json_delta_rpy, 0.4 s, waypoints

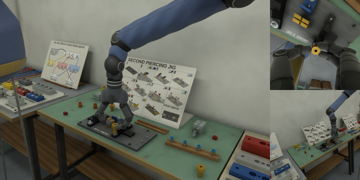R 462 -305 58, -1 0 -100, 8 -100 0, 17, tips 0 -21 158, 15 17 160, -15 21 160. Base. Camera -317 -604 521, 91 25 -34, 27 -96 2

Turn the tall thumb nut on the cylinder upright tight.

{"arm": {"position": {"x": -0.4, "y": 0.0, "z": 0.4}, "rotation": {"roll": -0.2, "pitch": 0.0, "yaw": -41.6}, "grip": 0.01, "thumb": {"thumb_x": 0.0, "thumb_y": 7.1, "thumb_z": -3.8}, "index": {"index_x": 0.0, "index_y": -8.0, "index_z": -3.0}, "middle": {"middle_x": 0.0, "middle_y": -10.0, "middle_z": -3.9}}, "base": {"forward": -0.1, "left": 0.0, "turn_left": 0.0}}
